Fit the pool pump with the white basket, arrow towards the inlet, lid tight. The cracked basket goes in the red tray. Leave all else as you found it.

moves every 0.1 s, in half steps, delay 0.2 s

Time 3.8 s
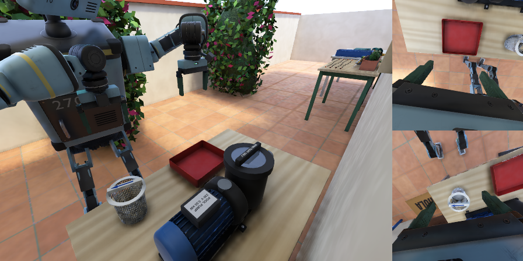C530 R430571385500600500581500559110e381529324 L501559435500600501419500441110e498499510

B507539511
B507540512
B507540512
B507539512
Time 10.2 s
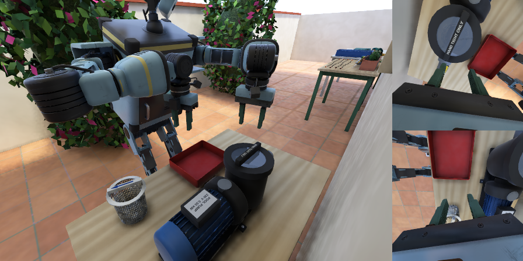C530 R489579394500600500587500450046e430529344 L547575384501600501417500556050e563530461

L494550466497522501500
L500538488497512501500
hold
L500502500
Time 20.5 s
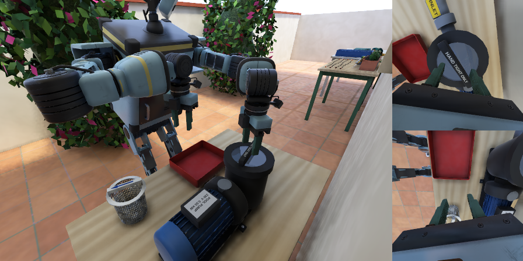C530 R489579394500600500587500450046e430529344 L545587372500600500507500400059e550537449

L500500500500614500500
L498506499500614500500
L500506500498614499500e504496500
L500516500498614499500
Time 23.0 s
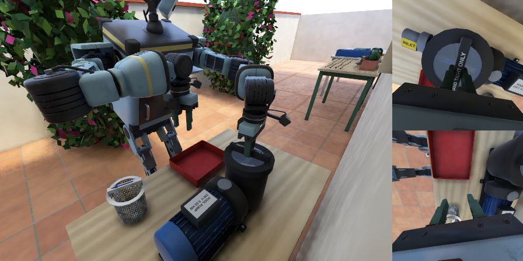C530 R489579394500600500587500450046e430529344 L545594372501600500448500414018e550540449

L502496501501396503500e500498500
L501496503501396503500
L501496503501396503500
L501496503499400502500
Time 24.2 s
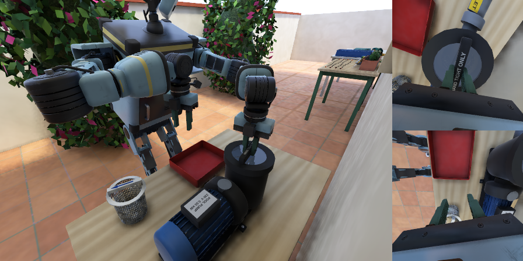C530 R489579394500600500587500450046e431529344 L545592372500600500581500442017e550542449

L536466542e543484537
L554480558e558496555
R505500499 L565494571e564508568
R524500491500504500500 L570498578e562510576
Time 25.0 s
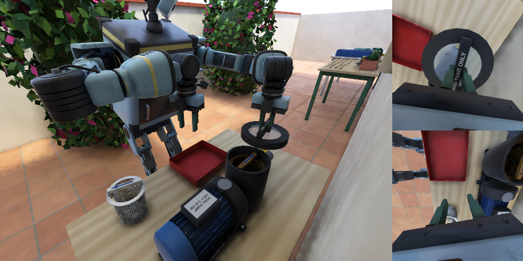C530 R496580391500600500585500447046e433529345 L566583395500600500581500441017e568539469

R589504467498512499500 L564498573e530500571
R589506467500512500500 L554500562
R590506465501512498500 L541498545
R591506463499512497500 L523496523
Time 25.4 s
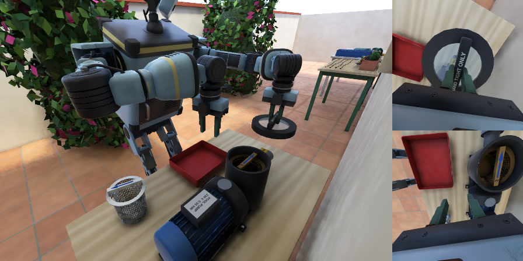C530 R516581383499600500580501440046e445530349 L580584411500600500581500441017e576540485

R590506465498512499500
R586512469498512499500
R577518471499510497500
R554526479499508497500
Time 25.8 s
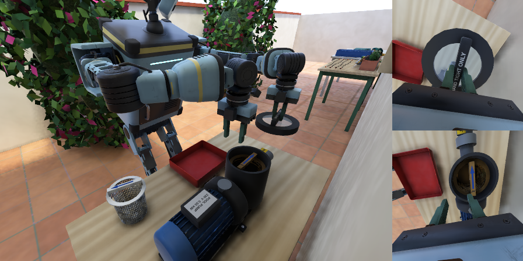C530 R535583376499600500574501433046e459530357 L585584415500600500581500441017e578540491

R530530488498508499500
R513522494
hold
hold
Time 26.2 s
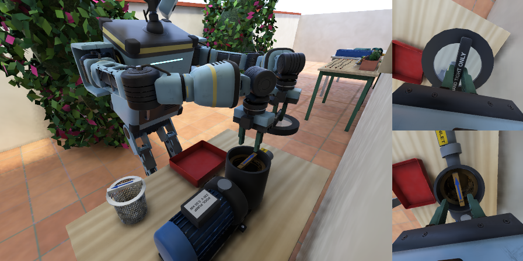C530 R545588372499600500570500428046e468532365 L585584415500600500581500441017e578540491

R500500500
R500504500
R501526498
R502550497500500500497
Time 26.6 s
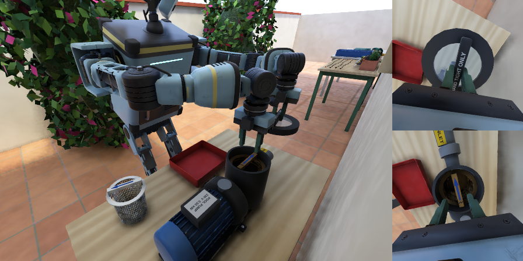C530 R545589372500600500570500428046e469533366 L585584415500600500581500441017e578540491

R502562497
R502562497500498500497
R501556498
R500546500
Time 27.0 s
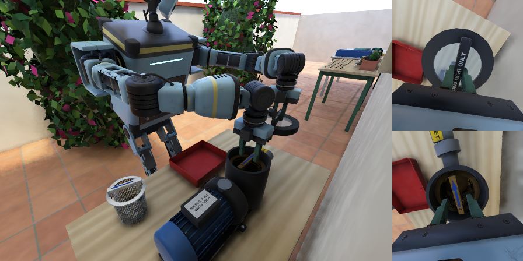C530 R546599371500600500570500429040e469537367 L585584415500600500581500441017e578540491

R500528500
hold
hold
R499498502501500498470
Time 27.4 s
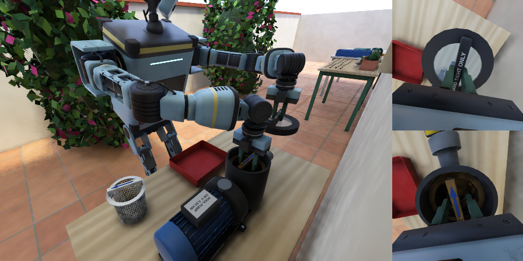C530 R546607371500600500570500429040e470542368 L585584415500600500581500441017e578540491

hold
R498500499
hold
hold
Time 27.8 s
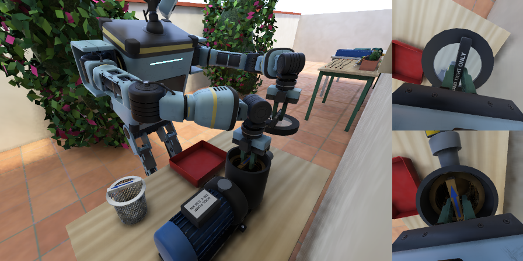C530 R546607371500600500570500429016e469543368 L585584415500600500581500441017e578540491

hold
R500500500500500500493
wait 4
R500476500
R500450500
R500428500
R499418502
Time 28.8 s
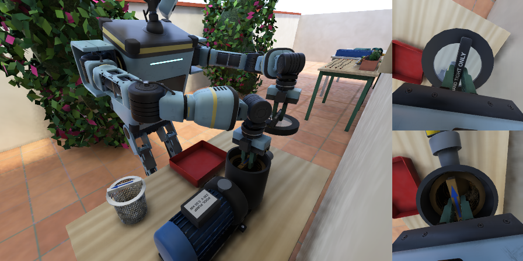C530 R546606371500600500570500429016e469542367 L585584415500600500581500441017e578540491

R499406502
R499400502
R499396502
R495396504
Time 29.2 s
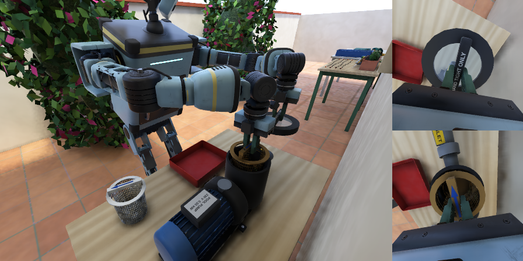C530 R546588371500600500570500429016e469533366 L585584415500600500581500441017e578540491

R484406519499502502500
R469422537
R451456559500504500500
R438488573500506500500
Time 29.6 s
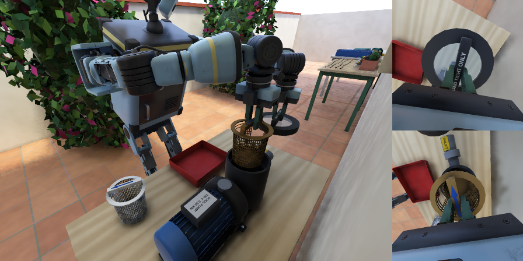C530 R544566373500600500570500428016e468521366 L585584415500600500581500441017e578540491

R434508580502506501500
R434516580502506501500
R436528576502508501500
R440542574502508501500e487516487
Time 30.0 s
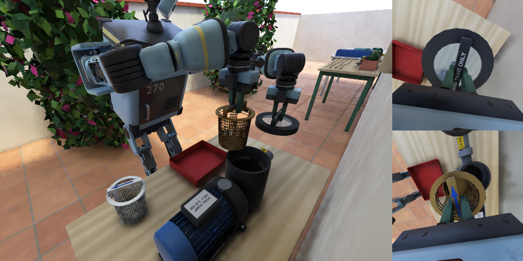C530 R532561387500600499567499426016e462519360 L585584415500600500581500441017e578540491

R444558567502506501500
R450568561502506501500
R456578555502506501500
R462582549500506500500
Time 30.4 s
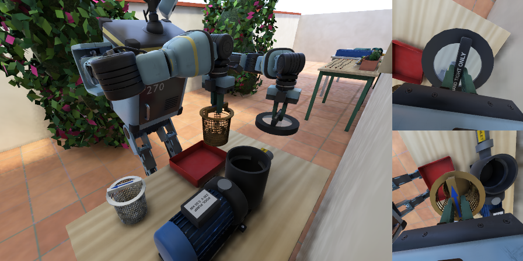C530 R520569403500600500563499423016e458523357 L585584415500600500581500441017e578540491

R464584546500506500500
R465580544500506500500
R468572539500506500500
R473558533
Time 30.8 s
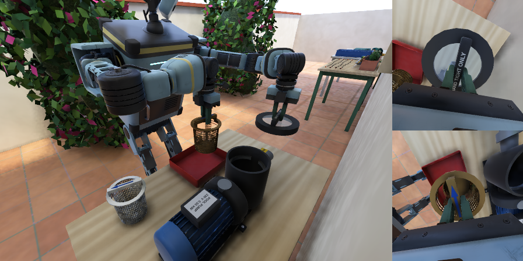C530 R511587414500600500560500420016e459533357 L585584415500600500581500441017e578540491

R484532519
hold
hold
hold
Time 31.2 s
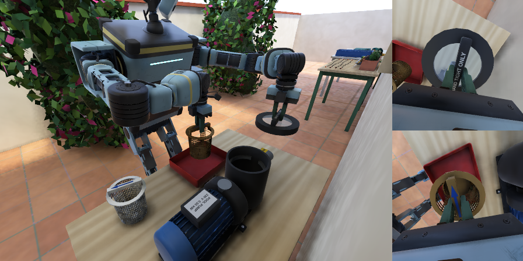C530 R505599421500600500558499418016e460540359 L585584415500600500581500441017e578540491

R501524498
R501548498
R498560499
R500560500
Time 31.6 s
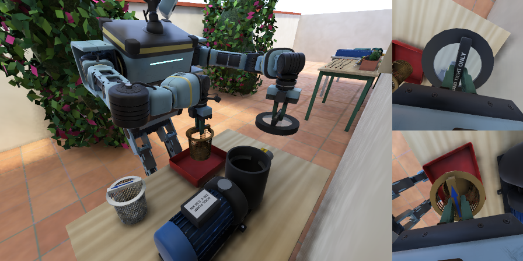C530 R505603421500600500558500418016e460542359 L585584415500600500581500441017e578540491

R500554500
R500542500
R500522500
R500506500500502500500
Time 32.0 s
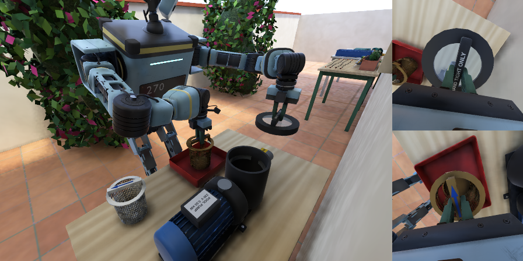C530 R505615421500600500558500418016e459549360 L585584415500600500581500441017e578540491

hold
hold
R500504500500500500524
R500498500
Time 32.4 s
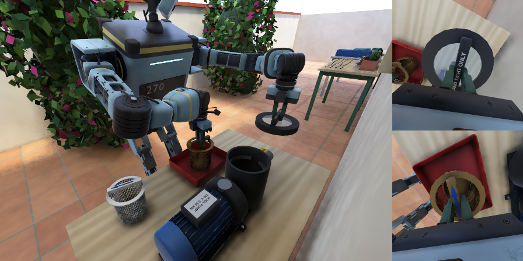C530 R505616421500600500557500418016e459550360 L585584415500600500581500441017e578540491

R500476500e504480498 L500498500
R498450499500500500503
R493432496500502500500
R483428485500504500500
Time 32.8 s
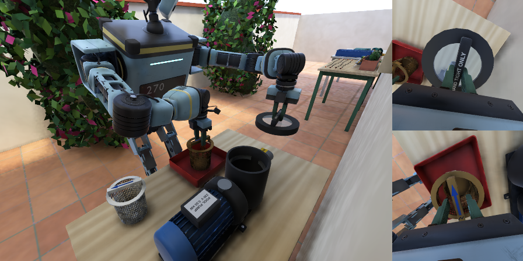C530 R505613421500600500557500418041e459549360 L585584415500600500581500441017e578540491

R462448462500504500500
R442476440499504502500
R432494430499504502500
R429500428500504500500
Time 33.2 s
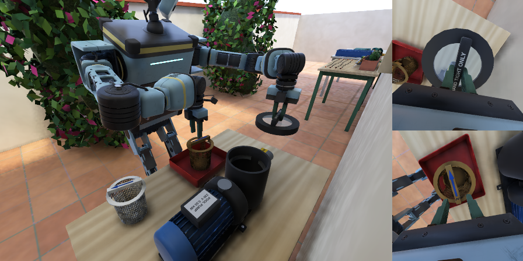C530 R499601415500600500555500417041e455541355 L585584415500600500581500441017e578540491

R429502428500504500500e392490459
R429504428500504500503e391486468
R431504429500504500500
R429504428501504503500
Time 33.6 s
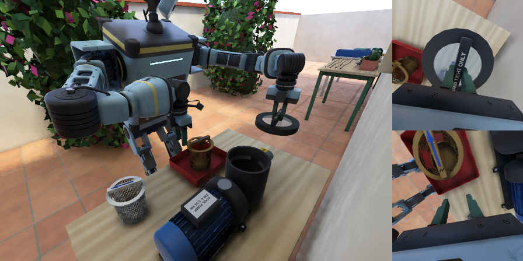C530 R484600400501600500553499415041e433539345 L585584415500600500581500441017e578540491

R431500429
R429502428500504500500
R431504429
R431504429499504502500
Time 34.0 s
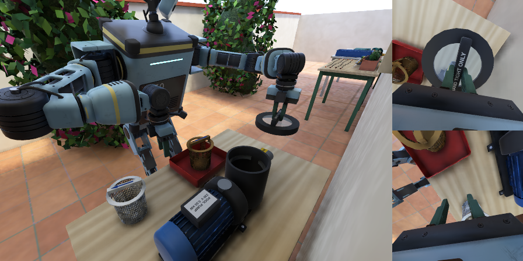C530 R469601384500600500551500414044e408537342 L585584415500600500581500441017e578540491

R431502429499504502500e396482527
R431502429500504500500
R432502430500504500500
R436506435500504500500
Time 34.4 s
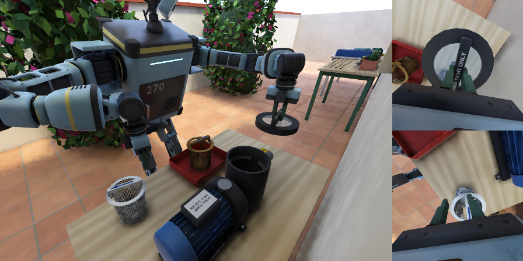C530 R453602369500600500548500412044e383535346 L585584415500600500581500441017e578540491

R451510450
R468514467499502502500
R486510485
R496504495
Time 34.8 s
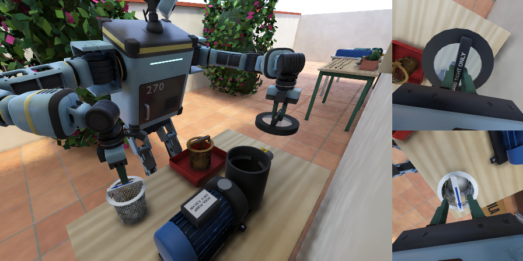C530 R441603356500600501546500411044e366533354 L585584415500600500581500441017e578540491

hold
hold
R501518503500502500500
R500536504500504500500
R500544504
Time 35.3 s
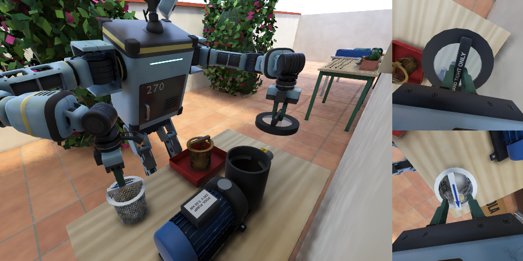C530 R440604355500600500546500411044e365533355 L585584415500600500581500441017e578540491

R501544503498502499496
R500542500
R500534500
R500518500
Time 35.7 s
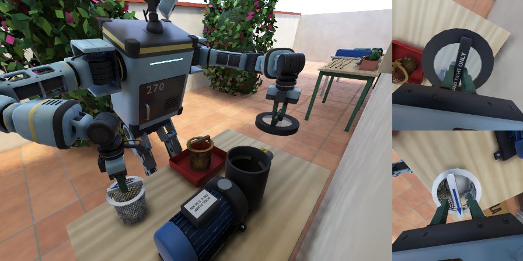C530 R440613356500600500544500410040e366536354 L585584415500600500581500441017e578540491

R500506500
hold
R500500500500500500469
hold
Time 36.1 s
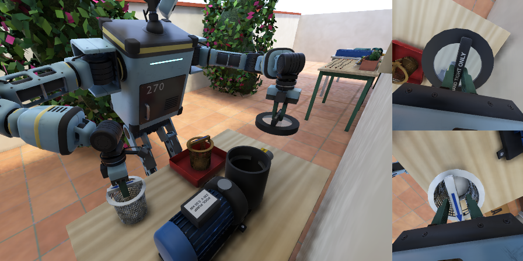C530 R440618356500600500544500410040e367537353 L585584415500600500581500441017e578540491

hold
hold
hold
hold
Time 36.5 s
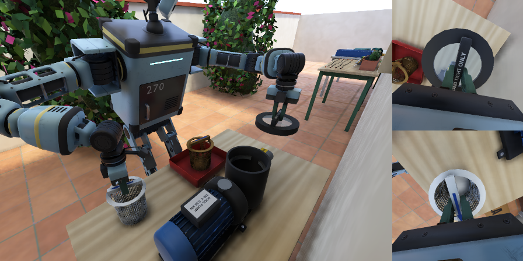C530 R440618356500600500544500410016e367537353 L585584415500600500581500441017e578540491

R500500500500500500493
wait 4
R500474500500502500500
R500446500500510500500
R503422502500530500500
R511412504500548500500
R529410506501558498500
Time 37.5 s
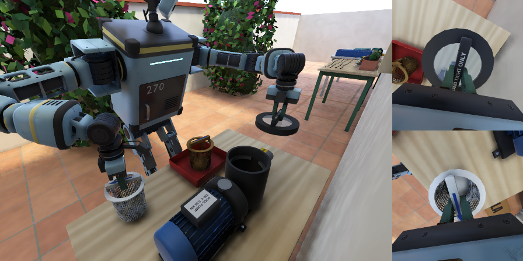C530 R440610356500600500538500407016e366536354 L585584415500600500581500441017e578540491

R549414508503562499500e540476475
R564418510502564501500e563476465
R573420510500566500500e577478464
R576424512500566500500e582476467
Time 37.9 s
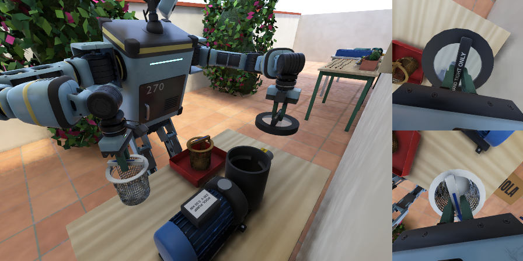C530 R448591357500600500495500400016e369532352 L585584415500600500581500441017e578540491

R576422512500564500500e586470472
R576424512500564500500e585466478
R576430512501564498500e585464485
R581438513501564498500
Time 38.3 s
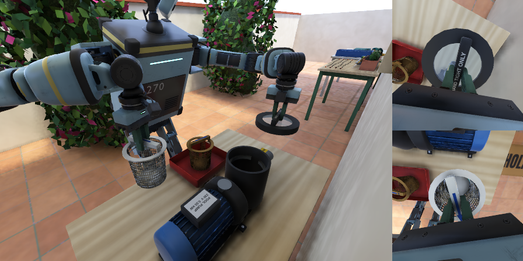C530 R464574359500600500448500414016e387526345 L585584415500600500581500441017e578540491

R585450513500566500500
R591464514500566500500
R598478516500564500500
R602490516501564498500
